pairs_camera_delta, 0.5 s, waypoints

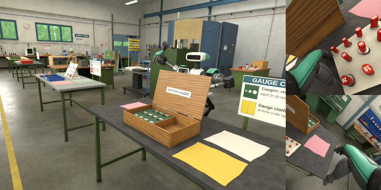R 178 -360 1959, -2 97 25, -78 14 -61, 96, tips 15 -12 123, 21 106 124, 4 106 125, -13 107 122, -28 104 102. L 376 156 1665, -3 97 24, 73 -15 67, 95, tips 16 8 123, 22 -97 126, 4 -106 125, -13 -107 122, -28 -104 102. Base. Camera 573, 3 -97 -25

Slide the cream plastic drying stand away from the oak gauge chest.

R: position x=+0 y=-1 z=+1 | L: position x=+0 y=+0 z=+2 rotation rx=+0.0 ry=+0.8 rz=+0.1 grip=+1 thumb thumb_x=+0 thumb_y=+3 thumb_z=+0 index index_x=+1 index_y=+4 index_z=+1 middle middle_x=+0 middle_y=+0 middle_z=+0 | base forward=+0 left=+0 turn_left=+0.0
